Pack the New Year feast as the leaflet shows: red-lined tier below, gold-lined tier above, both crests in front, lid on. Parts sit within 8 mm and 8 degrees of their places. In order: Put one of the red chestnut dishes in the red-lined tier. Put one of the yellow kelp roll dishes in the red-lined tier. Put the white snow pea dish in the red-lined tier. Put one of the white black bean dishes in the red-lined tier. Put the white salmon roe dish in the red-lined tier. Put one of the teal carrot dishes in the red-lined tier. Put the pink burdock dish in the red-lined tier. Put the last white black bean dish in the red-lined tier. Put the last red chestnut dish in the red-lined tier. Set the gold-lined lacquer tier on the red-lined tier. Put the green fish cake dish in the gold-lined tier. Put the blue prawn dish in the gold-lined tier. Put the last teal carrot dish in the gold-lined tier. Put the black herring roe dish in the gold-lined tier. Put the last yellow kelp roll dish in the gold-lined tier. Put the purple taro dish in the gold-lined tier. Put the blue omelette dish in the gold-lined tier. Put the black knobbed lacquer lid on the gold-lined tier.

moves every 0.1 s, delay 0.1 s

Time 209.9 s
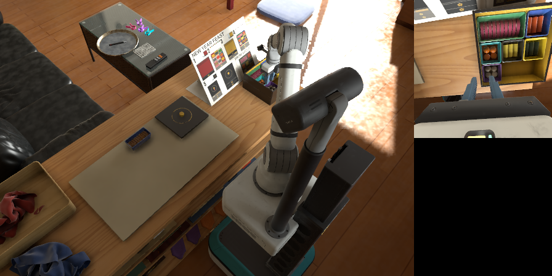C554 R575792548500600500571500570033e573675477

R447498477500499500540
R447499477500500500536
R448500477
R448500477500499501500
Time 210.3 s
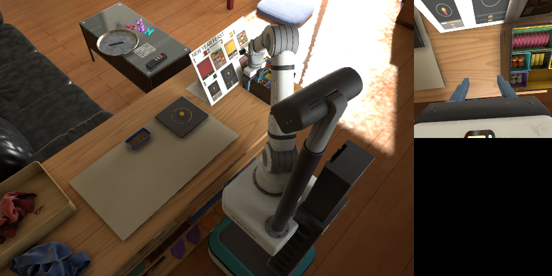C554 R553791539501600500571499571069e562670470

R448500477
R448499477
R448499477
R448500477
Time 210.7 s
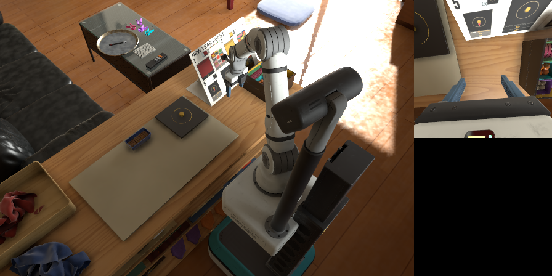C554 R532791529501600501570499571082e553667465

R447500477
R447500477
R448500477
R448500477499499501500
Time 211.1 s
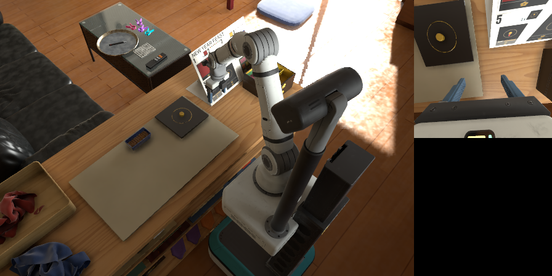C554 R510791520501600501570499571082e543667461

R448500477
R447500477
R448500477
R448499477
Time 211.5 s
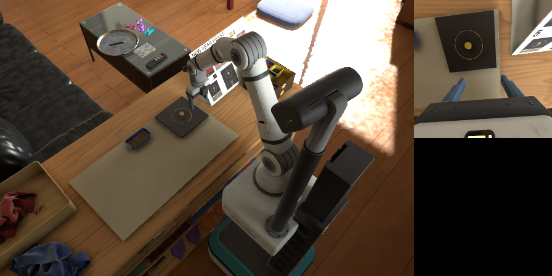C554 R488791510500600500569500572082e533668457

R448500477
R447500477
R447500477500499501500
R448499477
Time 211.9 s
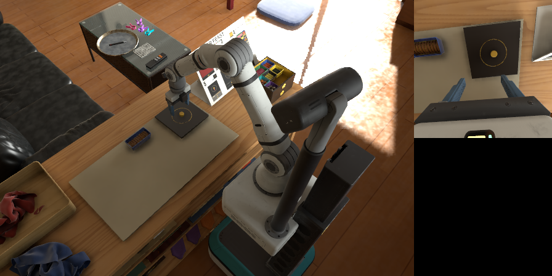C554 R466791500500600500569500572082e522672454

R448499477
R448500477
R448503477
R449507477
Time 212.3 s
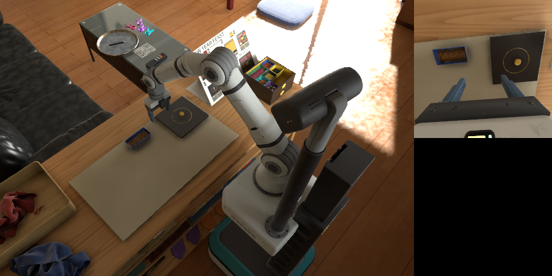C554 R445791491500600500569500572082e511678450

R451515478
R454524480500499500500
R463533484
R473539489
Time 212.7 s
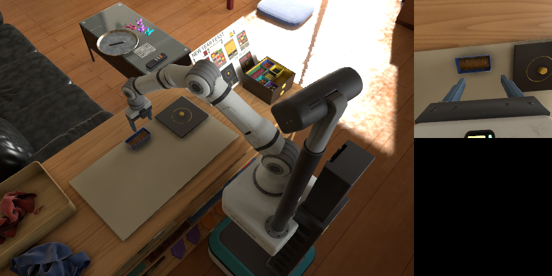C554 R425798482501600500568499573082e498688447

R485537494
R493528497
R498517499
R500509500
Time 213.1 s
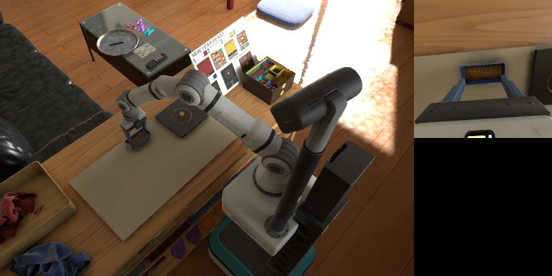C554 R419812480501600500568499573082e489700448

R501504500
hold
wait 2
R500501500
R500503500500500501500
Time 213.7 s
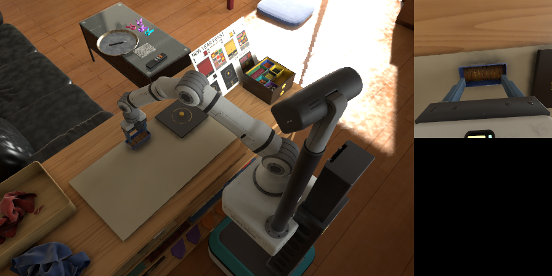C554 R419814480500600500568500573082e489701448

R501505501
R501505501
R501505501
R500505500
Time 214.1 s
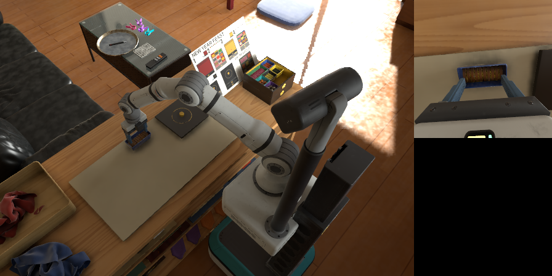C554 R419815480500600500568500573082e488701449

R500505500
R500505500
R500505500
R500505500
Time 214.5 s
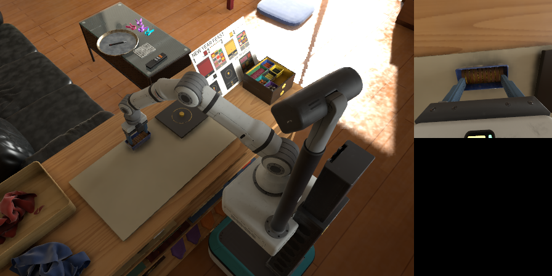C554 R419818480500600500568500573082e488703449

R500504500500500500517
hold
hold
hold
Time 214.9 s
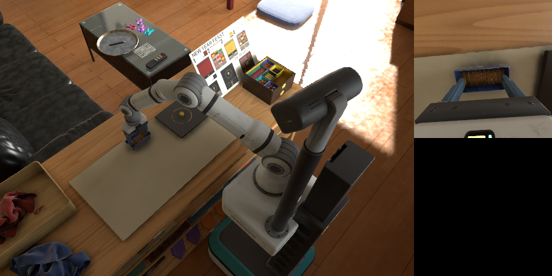C554 R419819480500600500568500573092e487704449

hold
R500500500
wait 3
R501494500
R501485500
R502469500
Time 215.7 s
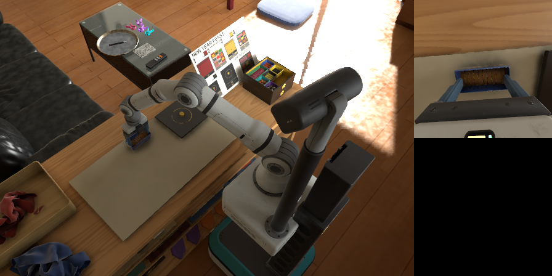C554 R419819480500600500568500573095e487703449

R505456502
R514451507
R525452512499500499500
R536460517
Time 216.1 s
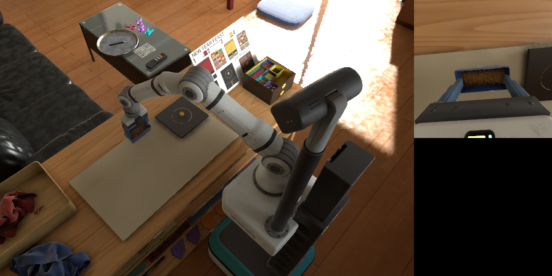C554 R423801482500600500568500573095e496690448

R543469520500500500500
R548479523
R551486525
R552492525500501499500
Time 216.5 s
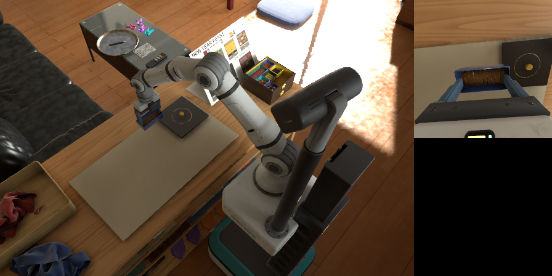C554 R441789490499600500568501573095e510678450

R552495525
R552498525
R552499526
R553499526
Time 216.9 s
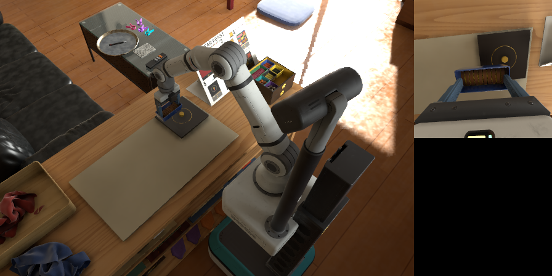C554 R460788500500600500569500573095e519673452

R553499525
R553499525
R552500525
R552499525
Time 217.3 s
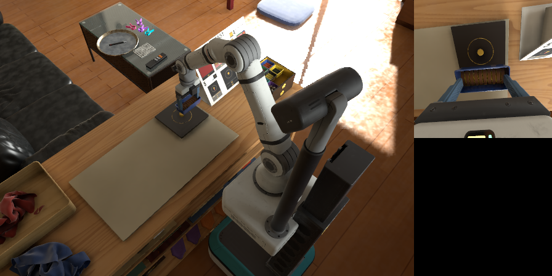C554 R482788510500600500569501573095e530669456

R552499525
R553499526501501500500
R552500526
R552500525
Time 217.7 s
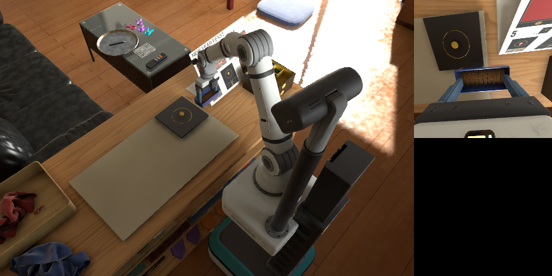C554 R506788522499600500569501572095e542667461

R552499525500500499500
R553499526
R553499526500501499500
R553499525
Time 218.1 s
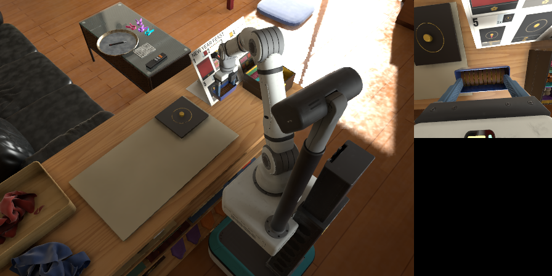C554 R528788533499600500569501572095e552668466

R552499525
R552500525
R552500526
R552499526
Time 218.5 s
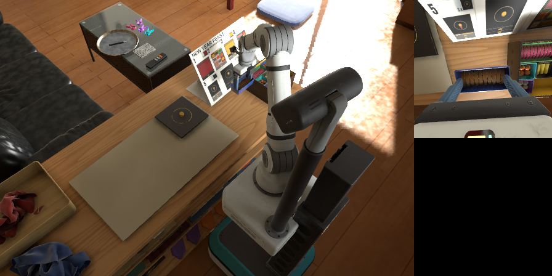C554 R547788542499600500570501571095e559670470

R552499525
R552499525
R553500526
R553500526
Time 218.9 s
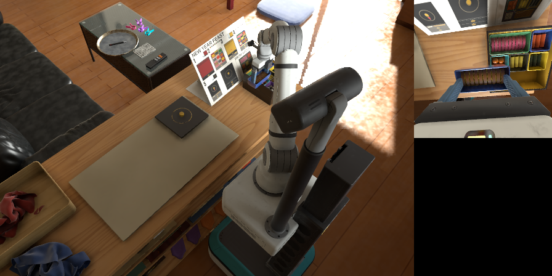C554 R571788554499600500570501572095e571676478

R552501525500501499500
R548503523
R543505521
R532507516
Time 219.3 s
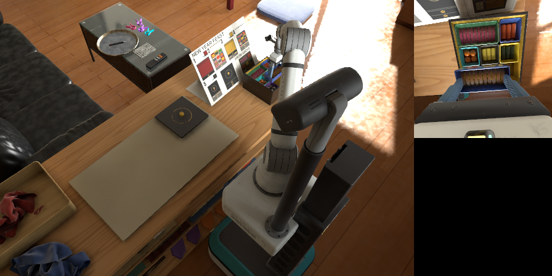C554 R590789563500600499571500571095e579682484

R520507510
R509506504
R504504502
hold
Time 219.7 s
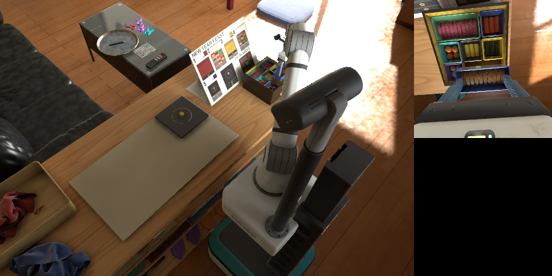C554 R600792568500600500571500571095e584688488

R500500500
hold
hold
hold
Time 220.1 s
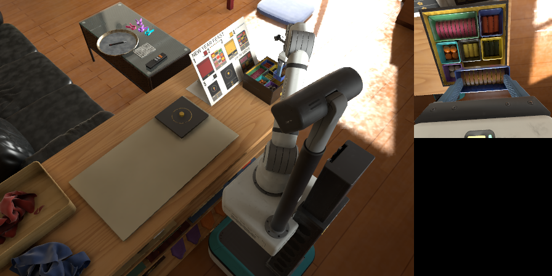C554 R600792568500600500571500571095e584688488

R499504500
R499509501501500500500
R499516501
R500520501
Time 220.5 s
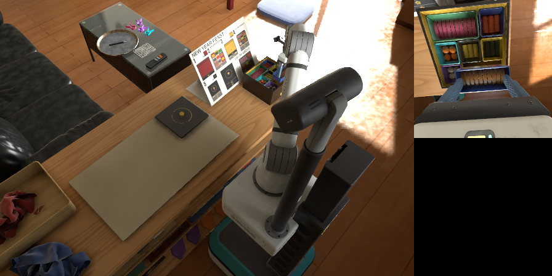C554 R600796568500600501571499571095e584689489

R500522500
R500521500
R500517499
R500511500
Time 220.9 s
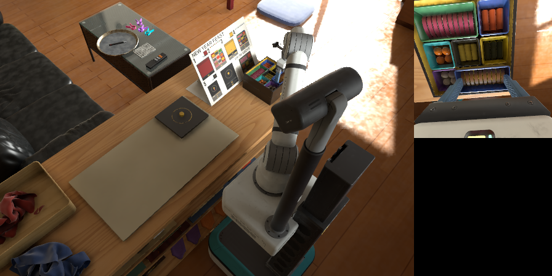C554 R600805568500600501571499571095e584693492

R500507500
R500504500
hold
R500500500500501500500
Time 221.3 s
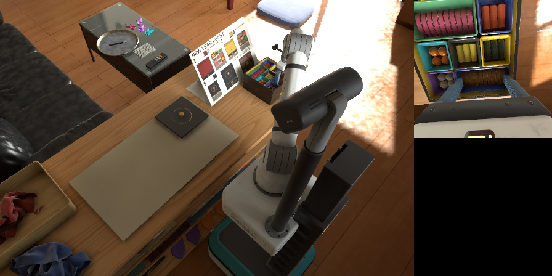C554 R600807568500600501571500571095e585695493

hold
R500500500500500500500
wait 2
R500500500500500500490
R500500500500500500490
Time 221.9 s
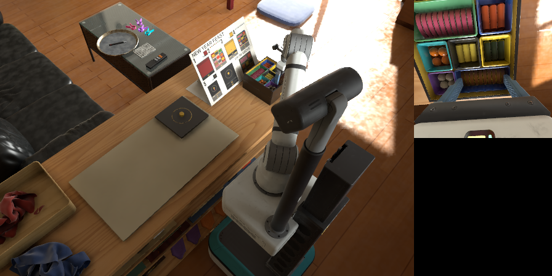C554 R600807568499600500571500571095e585695493

R500500500500500500490
hold
R500500500500500500497
hold
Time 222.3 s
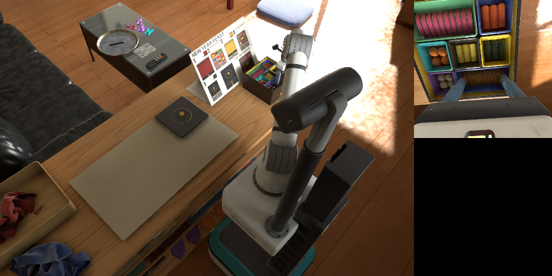C554 R600807568499600500571500570082e585695493

R500498500
R500493500500500499500
R500484499
R496471498
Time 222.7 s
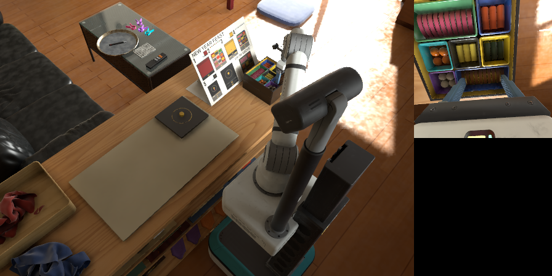C554 R600805569500600500571500571082e585694493

R490461495500500500460
R473466489
R457479483
R447492479
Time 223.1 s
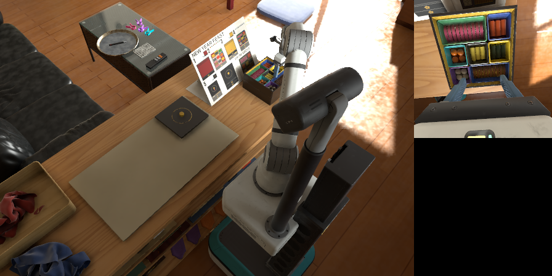C554 R589791564500600501571499571069e578683485

R445497478
R445499478
R445499478500499501500
R445500478
